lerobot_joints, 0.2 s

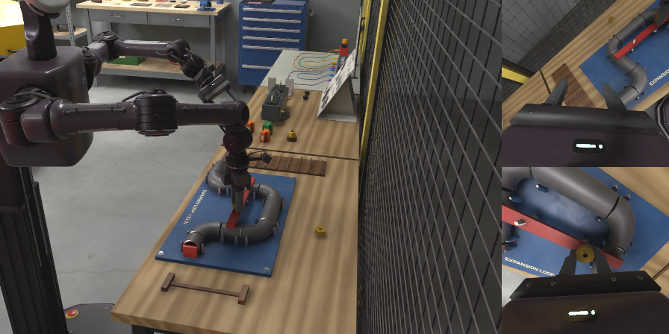R joints 96 8 -112 65 -73 14 -48, 565 -47 78, 0 -1 -100, 29 -96 1, 32. L joints 72 90 -70 113 -42 6 -128, 556 334 238, 66 -39 -64, -73 -54 -42, 67. Torso joints 743. Base. Camera 523 -1260 818, 6 89 -45, 100 -5 2
{"right_j1.pos": 96.4, "right_j2.pos": 8.1, "right_j3.pos": -112.3, "right_j4.pos": 65.5, "right_j5.pos": -73.1, "right_j6.pos": 14.4, "right_j7.pos": -48.4, "right_grip.pos": 29, "left_j1.pos": 71.8, "left_j2.pos": 90.0, "left_j3.pos": -69.7, "left_j4.pos": 112.7, "left_j5.pos": -41.9, "left_j6.pos": 6.3, "left_j7.pos": -127.7, "left_grip.pos": 61, "t1.pos": 743.0, "forward.pos": 0.0, "left.pos": 0.0, "turn_left.pos": 0.0}

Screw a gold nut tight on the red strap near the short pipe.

{"right_j1.pos": 96.6, "right_j2.pos": 7.8, "right_j3.pos": -113.0, "right_j4.pos": 64.8, "right_j5.pos": -72.8, "right_j6.pos": 15.2, "right_j7.pos": -22.6, "right_grip.pos": 0, "left_j1.pos": 71.8, "left_j2.pos": 89.9, "left_j3.pos": -69.7, "left_j4.pos": 112.7, "left_j5.pos": -42.0, "left_j6.pos": 6.2, "left_j7.pos": -127.7, "left_grip.pos": 61, "t1.pos": 743.4, "forward.pos": 0.0, "left.pos": 0.0, "turn_left.pos": 0.0}
